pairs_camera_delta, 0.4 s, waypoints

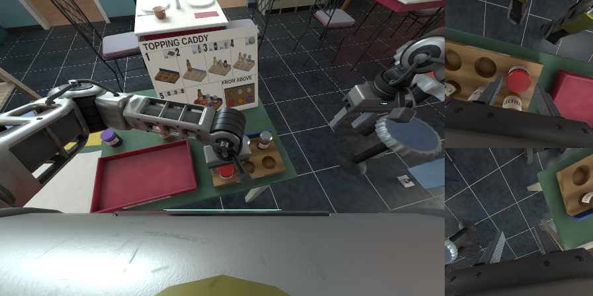R 370 -74 445, 0 47 88, -100 0 0, 58. L 12 60 468, 0 47 88, -97 21 -11, 63. Base. Head 0 62. Camera 530, 0 -47 -88

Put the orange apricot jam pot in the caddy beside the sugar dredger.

L: position x=-61 y=-18 z=-28 rotation rx=+0.0 ry=+0.2 rz=+0.4 grip=+3 | base forward=+0 left=+0 turn_left=+0.0
